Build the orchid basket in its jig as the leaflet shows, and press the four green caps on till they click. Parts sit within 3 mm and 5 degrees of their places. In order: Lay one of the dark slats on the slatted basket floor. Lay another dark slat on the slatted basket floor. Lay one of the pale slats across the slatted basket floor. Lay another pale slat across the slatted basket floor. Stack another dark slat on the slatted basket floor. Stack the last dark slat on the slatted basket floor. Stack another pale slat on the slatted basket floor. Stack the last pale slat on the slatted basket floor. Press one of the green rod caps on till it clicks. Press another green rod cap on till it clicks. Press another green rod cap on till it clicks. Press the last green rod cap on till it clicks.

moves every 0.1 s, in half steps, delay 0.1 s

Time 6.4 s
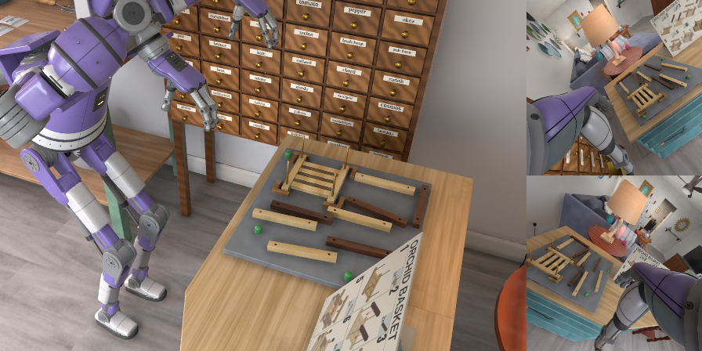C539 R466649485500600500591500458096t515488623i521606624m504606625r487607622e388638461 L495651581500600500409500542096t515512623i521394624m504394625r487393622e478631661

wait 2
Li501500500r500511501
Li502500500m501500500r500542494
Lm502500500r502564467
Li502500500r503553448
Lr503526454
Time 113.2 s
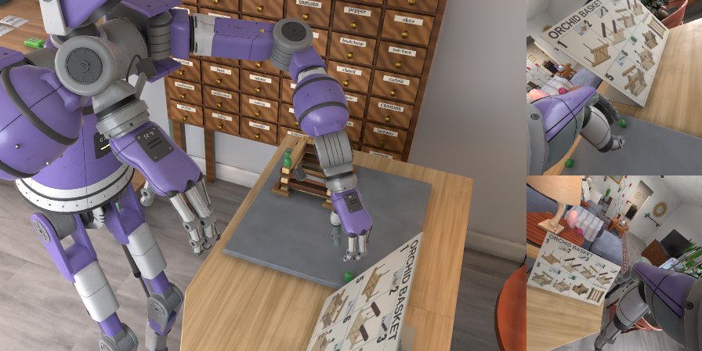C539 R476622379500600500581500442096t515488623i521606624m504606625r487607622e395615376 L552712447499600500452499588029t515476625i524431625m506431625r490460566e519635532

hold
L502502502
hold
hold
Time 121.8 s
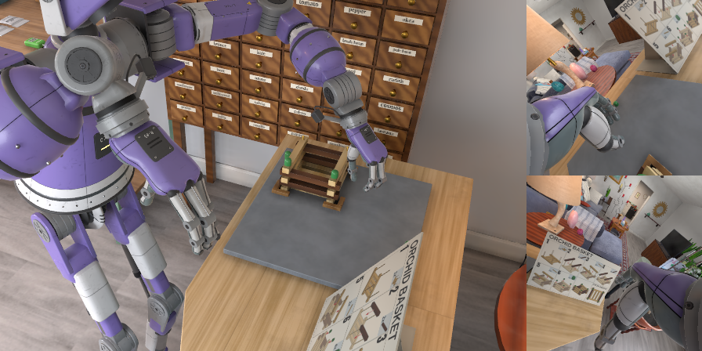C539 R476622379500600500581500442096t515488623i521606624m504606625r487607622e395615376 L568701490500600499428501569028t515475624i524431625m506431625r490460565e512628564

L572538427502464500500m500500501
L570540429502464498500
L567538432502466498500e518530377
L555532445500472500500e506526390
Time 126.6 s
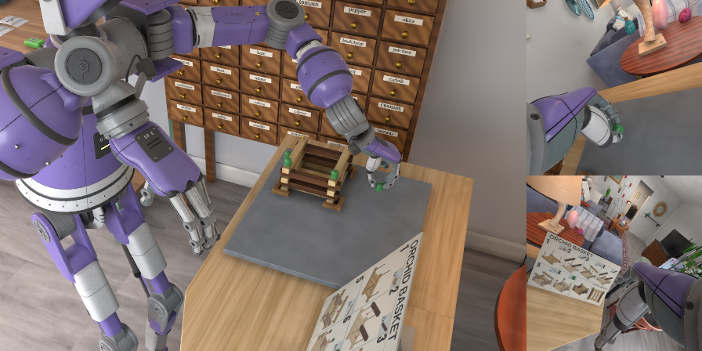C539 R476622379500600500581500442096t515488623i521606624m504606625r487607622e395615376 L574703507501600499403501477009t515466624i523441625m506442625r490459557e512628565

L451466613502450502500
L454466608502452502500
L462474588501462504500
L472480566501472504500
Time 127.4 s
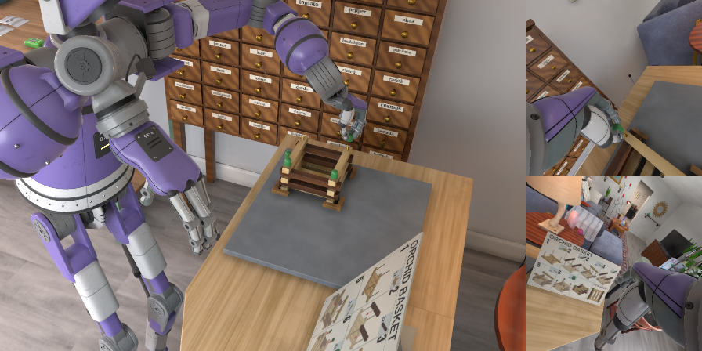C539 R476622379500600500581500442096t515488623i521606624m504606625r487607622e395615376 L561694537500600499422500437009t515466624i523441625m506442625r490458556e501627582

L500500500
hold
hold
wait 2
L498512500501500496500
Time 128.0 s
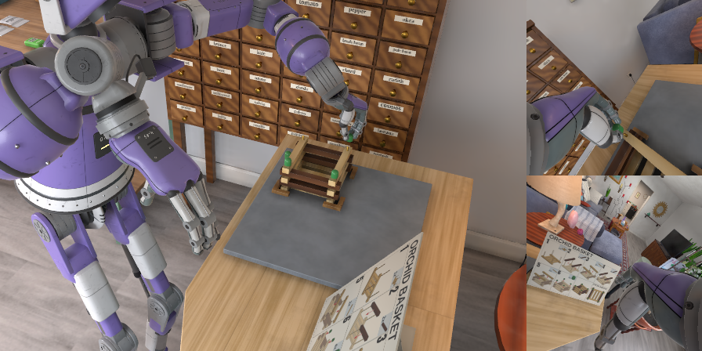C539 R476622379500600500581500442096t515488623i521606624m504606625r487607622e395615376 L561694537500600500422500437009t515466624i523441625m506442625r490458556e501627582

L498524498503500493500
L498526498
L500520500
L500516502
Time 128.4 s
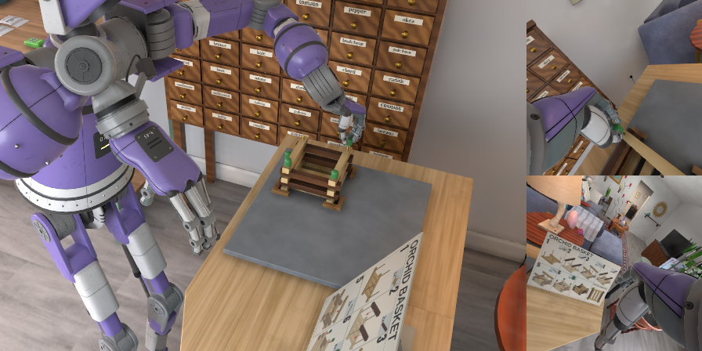C539 R476622379500600500581500442096t515488623i521606624m504606625r487607622e395615376 L561698536503600501422503437009t515466624i523441625m506442625r490458556e502628581

L500516500
L500516500
L500516500
L500512500
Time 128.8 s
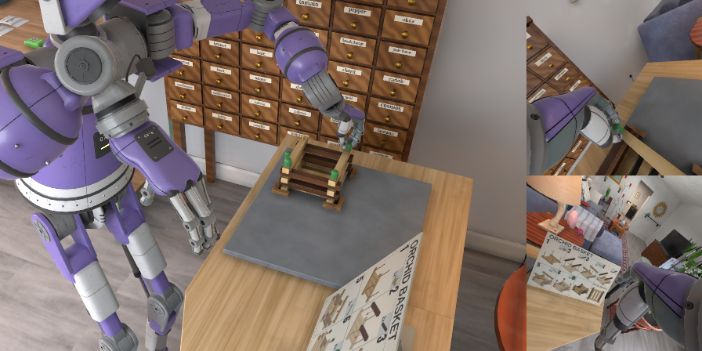C539 R476622379500600500581500442096t515488623i521606624m504606625r487607622e395615376 L561702537503600502422503437009t515466624i523441625m506442625r490458556e502629580

L500514500
L500516500
L500516500
hold
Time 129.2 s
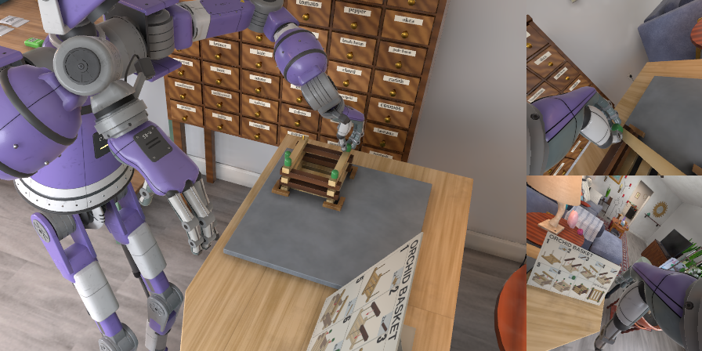C539 R475622379500600500581500442096t515488623i521606624m504606625r487607622e395615376 L561702537503600501423503437009t515466624i523441625m506442625r490458556e502629580

hold
hold
L500508500t500491497i499504498m500505498
L500502500t500501500i500501500m500501500
L500502500i500499500m500499500
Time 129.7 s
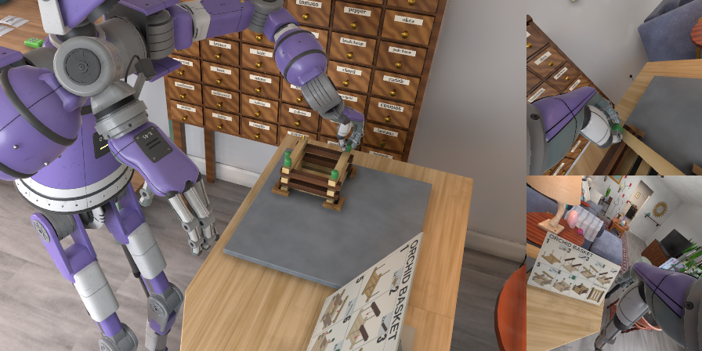C539 R475622379500600500581500442096t515488623i521606624m504606625r487607622e395615376 L561702536503600502423503437010t515466624i523441625m506442625r490458556e502629580

L500500500t500501500i500498500m500498500
L500498500t500501500i500498500m500497500
L500494500t500502500i500497500m500497500
L500482500t500508500i500492500m500490500r500501504
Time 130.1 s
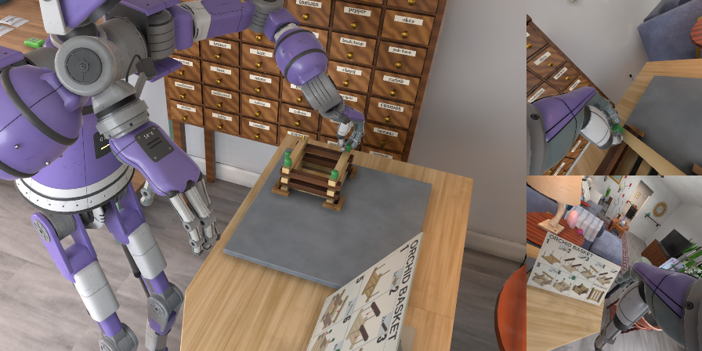C539 R476622379500600500581500442096t515488623i521606624m504606625r487607622e395615376 L561702537503600502422503437014t515469624i524438625m506440625r490458556e502629580

L494470501500498500500t500507500i500493500m500492500r500502506
L472468512500486500500t500505500r500502507
L446472524500472502500r500501506
L420490536498456502500
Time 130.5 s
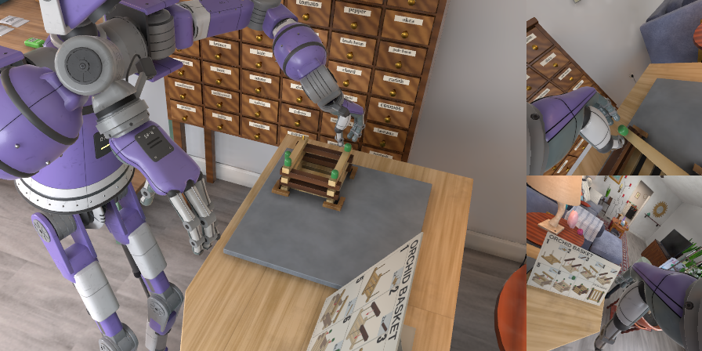C539 R476622379500600500581500442096t515488623i521606624m504606625r487607622e395615376 L559697538503600501425503434028t515475624i524432625m506432625r490460562e500628582

L403508542498446502500
L393516546498442502500r500500501
L397522545498444502500
L409542541498452502500
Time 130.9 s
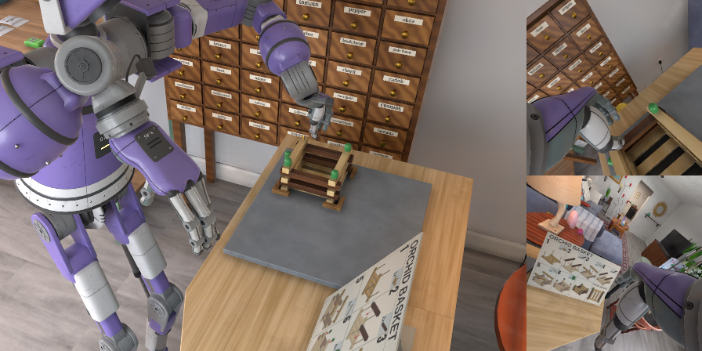C539 R476622379500600500581500442096t515488623i521606624m504606625r487607622e395615376 L536697547502600500458501409029t515476624i524431625m506431625r490460565e494628589

L426562535499460504500
L457566520501476504500
L485558505
L498534500
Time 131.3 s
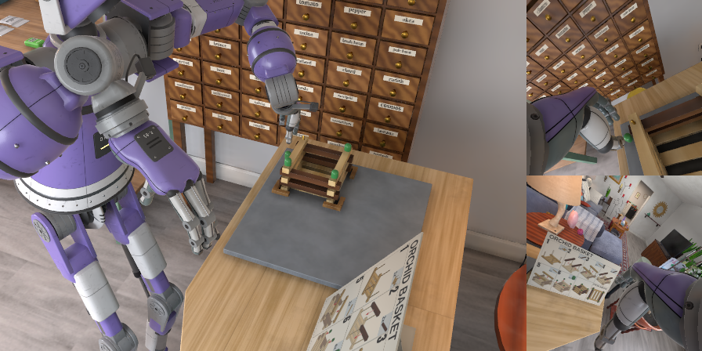C539 R476622379500600500581500442096t515488623i521606624m504606625r487607622e395615376 L524710553500600500481500402029t515476624i524431625m506431625r490460566e494630589

hold
hold
L498500500
hold
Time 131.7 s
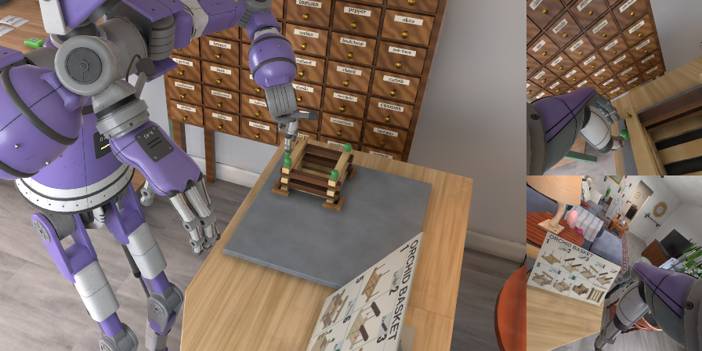C539 R476622379500600500581500442096t515488623i521606624m504606625r487607622e395615376 L523712553500600500481500402029t515476624i524431625m506431625r490460566e494630589

hold
hold
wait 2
L503518503
L503536505
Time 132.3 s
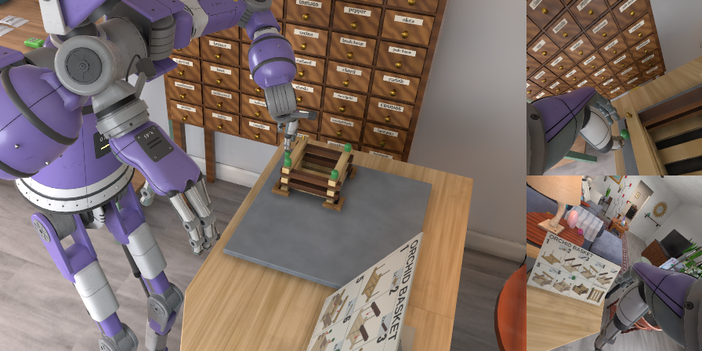C539 R476622379500600500581500442096t515488623i521606624m504606625r487607622e395615376 L523714553500600500481500402029t515476624i524431625m506431625r490460566e494630588

L501540504
L500530500
L500522500
L500516500
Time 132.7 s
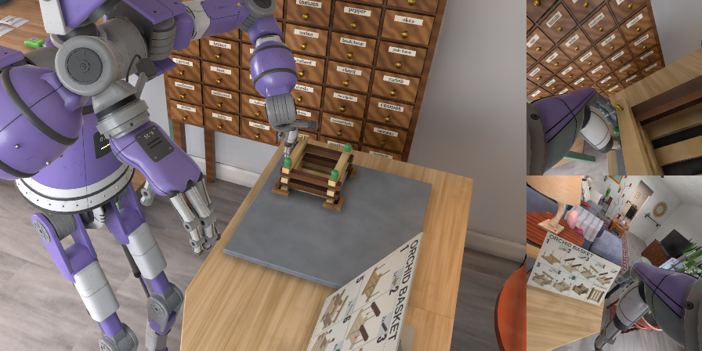C539 R476622379500600500581500442096t515488623i521606624m504606625r487607622e395615376 L524721554500600500481500402029t515476624i524431625m506431625r490460566e497632586

hold
hold
hold
Lt500496500i500504500m500504500
hold
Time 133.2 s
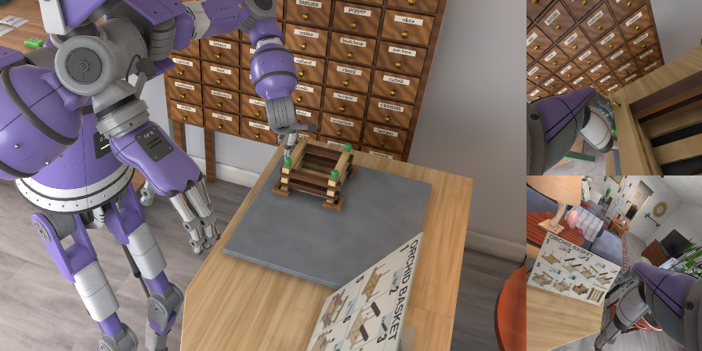C539 R476622379500600500581500442096t515488623i521606624m504606625r487607622e395615376 L524722554500600500481500402028t515475624i524432625m506432625r490460566e497633586

Lt500496500
Lt500496500i500504500m500504500
Li500504500m500504500
Lt500497500i500504500m500504500
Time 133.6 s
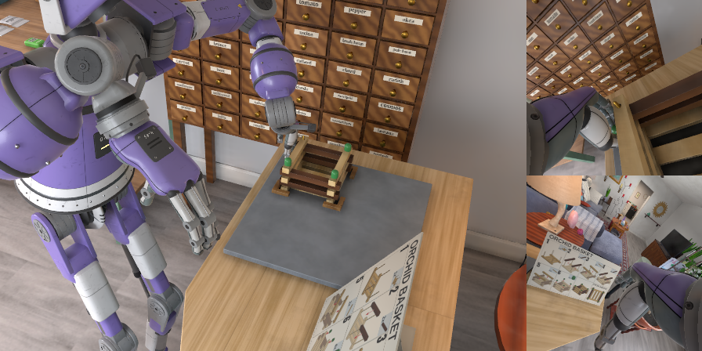C539 R476622379500600500581500442096t515488623i521606624m504606625r487607622e395615376 L524722554500600500481500402019t515470624i524436625m506436625r490460566e497633586

L500502500t500497500i500504500m500504500
Lt500497500i500504500m500504500
Lt500501500i500504500m500502500
Li500505500m500499500
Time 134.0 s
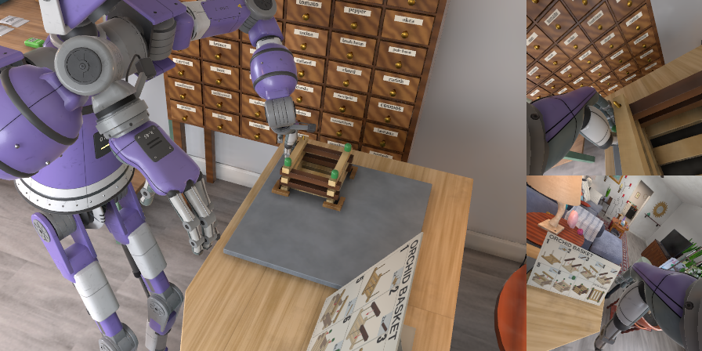C539 R476622379500600500581500442096t515488623i521606624m504606625r487607622e395615376 L524722554500600500481500402013t515468624i524440625m506440625r490460566e497633586

Li500505500
Li500506500
Lt500496499i500503499m500502499
Lt501488497i499505497m500506498r500500498
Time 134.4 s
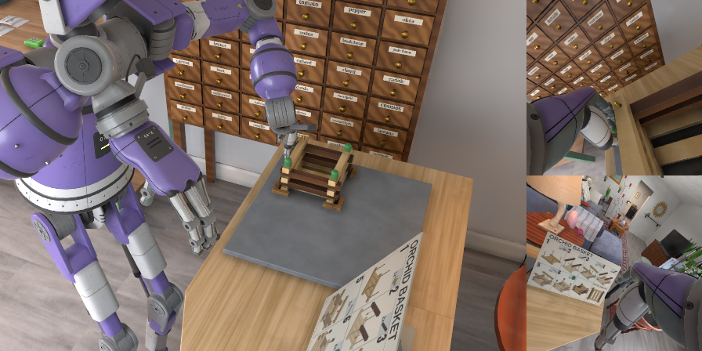C539 R476622379500600500581500442096t515488623i521606624m504606625r487607622e395615376 L523722554500600500481500402013t515470624i524444626m506439625r490460566e497633586

Lt502481494i498508496m500509497r500500497
Lt502480494i498510496m499508497
L502488498t502482494m499509496r500500497
L500466500r500500497
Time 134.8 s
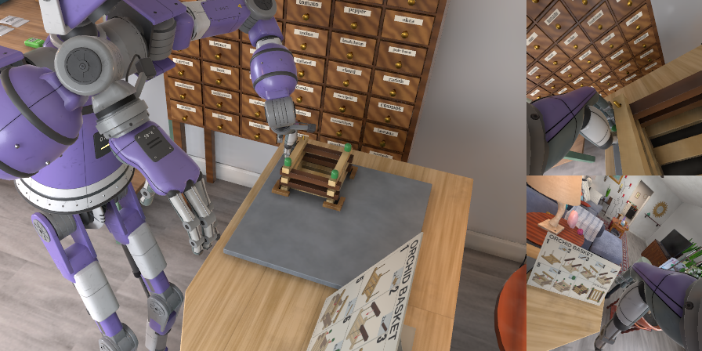C539 R476622379500600500581500442096t515488623i521606624m504606625r487607622e395615376 L524721554500600500481500402009t515466624i524444625m506441625r490460562e497632586

L502442500t501486496i498509497m500508497
L502420498t501488496i498508497m500507497r500500497
L512410491
L529412481t502485495r500499497
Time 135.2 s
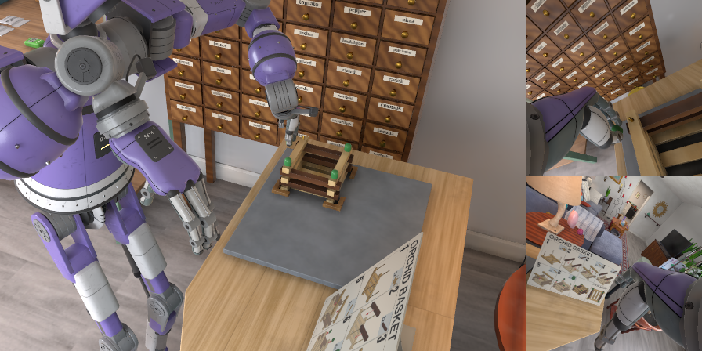C539 R476622379500600500581500442096t515488623i521606624m504606625r487607622e395615376 L525705553500600500481500402009t515467624i524444625m506441625r490460559e492629590

L538432475t502483494i498509496m500508496
L539456473t502482494m500509496
L531476481t501485495i498508497m500507497r500499499
L514490491t501488496i498506498m500506497
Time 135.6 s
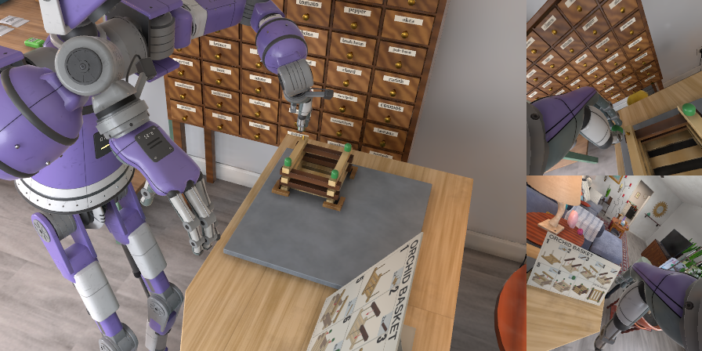C539 R476622379500600500581500442096t515488623i521606624m504606625r487607622e395615376 L532694548500600500481500402009t515467624i524444625m506441625r490459557e496628587

Lr500499499
Lr500499499
hold
L500502500
hold
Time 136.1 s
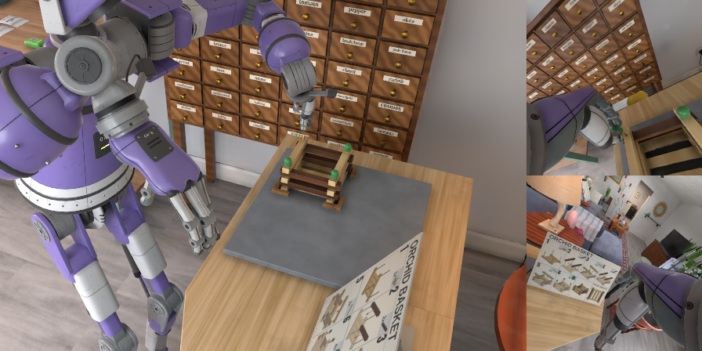C539 R476622379500600500581500442096t515488623i521606624m504606625r487607622e395615376 L533694548500600500481500402010t515467624i524444625m507441625r490457556e496628587

hold
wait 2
L502512502
L502524502502500502500
L502524502504500501500
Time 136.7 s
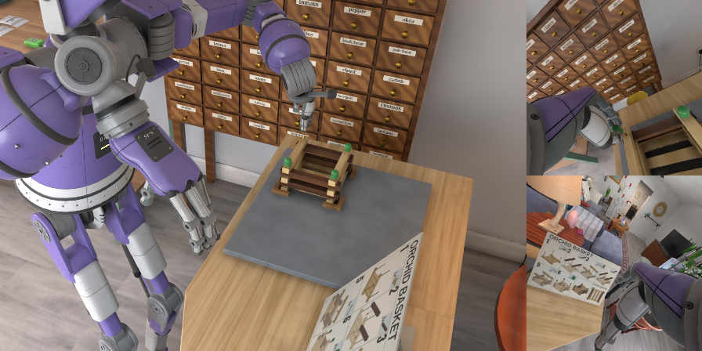C539 R476622379500600500581500442096t515488623i521606624m504606625r487607622e395615376 L533696548500600500481500402010t515467624i524444625m507441625r490457556e497629586

L502518500
L500514500
L500516500
L500516500
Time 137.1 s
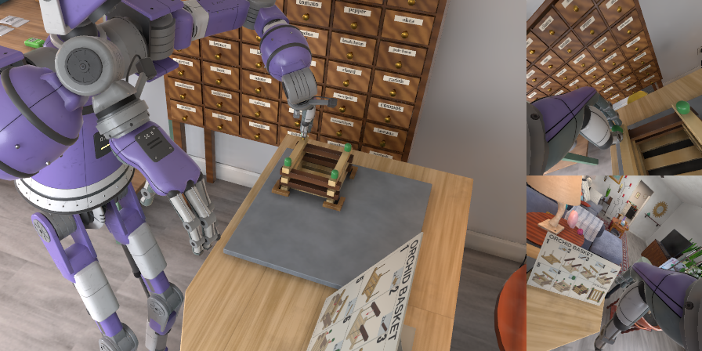C539 R476622379500600500581500442096t515488623i521606624m504606625r487607622e395615376 L533700548499600502481502402010t515467624i524444625m507441625r490457556e498630585

L500516500
L500514500
L500512500t502487496
L500514500t502485495i498508497m499507497
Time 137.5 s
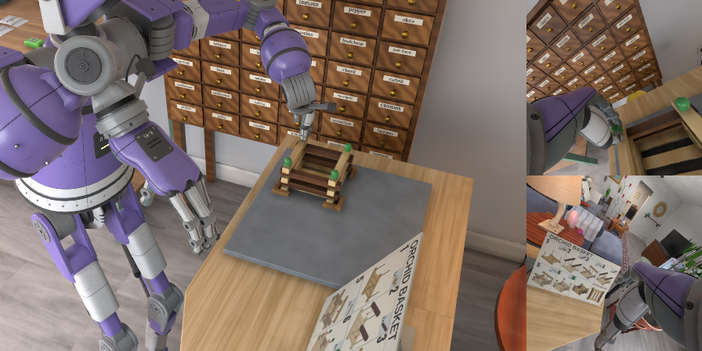C539 R475622379500600500581500442096t515488623i521606624m504606625r487607622e395615376 L533702548500600502481502402009t515467624i524444625m507441624r490457556e498630585

L500514500t502483495m499508497
Li498509497m499509497
L500512502t502483495
hold
hold
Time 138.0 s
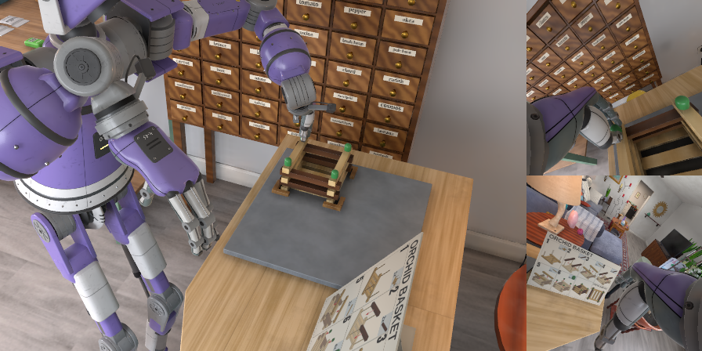C539 R475622379500600500581500442096t515488623i521606624m504606625r487607622e395615376 L533703548500600502481502402008t515467624i523445625m506441624r490457556e498630585

L500506500t502487496i499506498m500506498
L500502500t501495499i500502499m500502499
L500502502t500501500i500499500m500499500
L500500502t500501500m500499500
L500498500t500502500i499498500m500498500
L500494500t500502500i500498500m500498500
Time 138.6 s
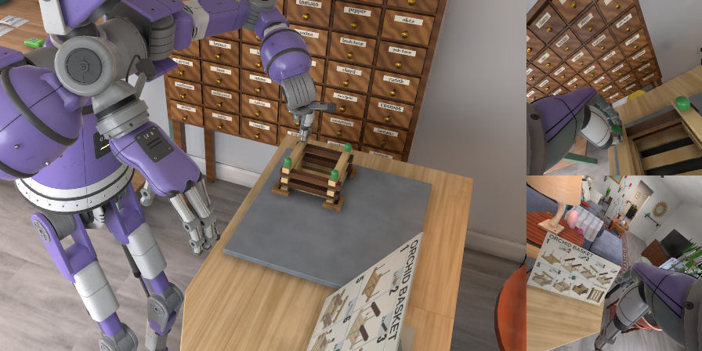C539 R476622379500600500581500442096t515488623i521606624m504606625r487607622e395615376 L533702548499600502481502402012t515469624i524443625m506440624r490457556e498630585

L500482500t500505500i500492500m500494500r500501502
L500468500t500511500i500484500m500488501r500501505
L501452504t500516500i500481500m500483501r500501506
L504438509t500518500i500480500m500481501r500501506
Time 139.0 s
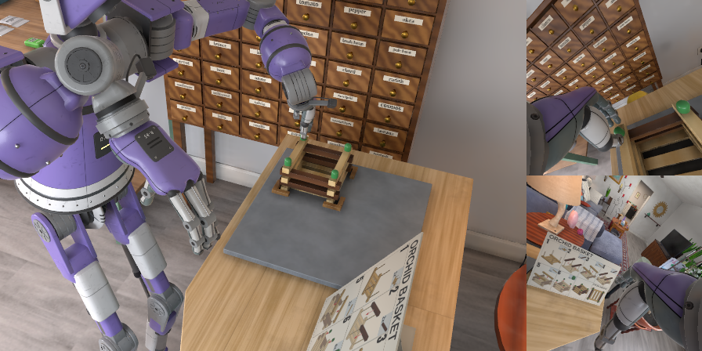C539 R476622379500600500581500442096t515488623i521606624m504606625r487607622e395615376 L533698548499600502481502402024t515474624i523435626m506434624r490458558e497629586

L510430525t500519500i500482500m500481500r500501505
L515432538t501519500i500482500m500482500r500501504
L512452536t501518500i500483500m500482500
L507472523t501515499i500485499m500485500
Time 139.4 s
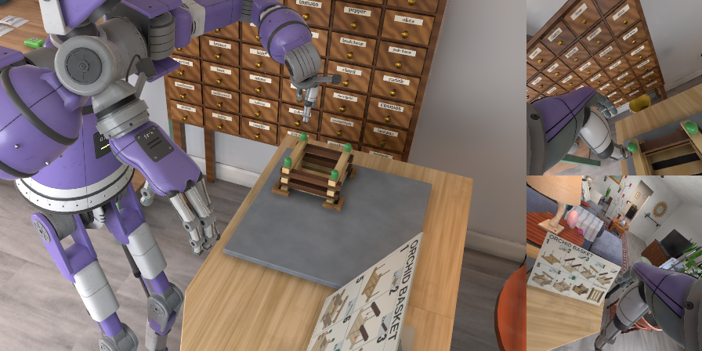C539 R476622379500600500581500442096t515488623i521606624m504606625r487607622e395615376 L535683554499600502481502402076t515499624i523408626m506408625r490460565e491626591

L507482515t500508499r500500501e493494508
L507482513e495492505
L504490507e497494505
Le500498502
